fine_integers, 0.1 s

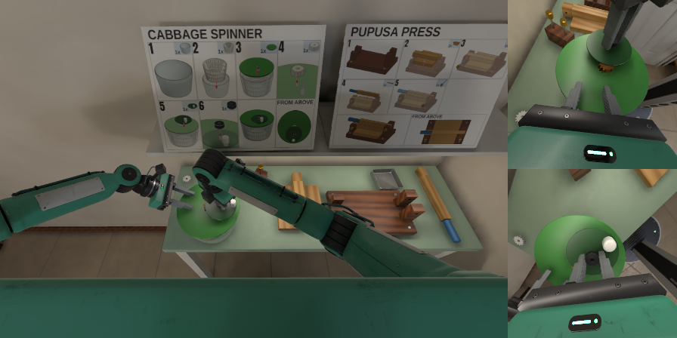R 469 111 1029, 2 0 -100, -65 -76 -1, 25. L 493 223 1004, 2 -75 -66, -100 -2 0, 40. Base. Head 0 54. Camera 126 1 1703, 58 0 -81, 0 -100 0
46885,11127,102885,-29401,10778,-209,2525,49331,22301,100438,17424,-17055,7812,4008,0,0,0,-20,9501

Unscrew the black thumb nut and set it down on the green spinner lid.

46990,11183,102797,-31164,3328,-328,0,49236,22345,99841,17494,-17109,7702,4008,-2,11,3,-25,9498
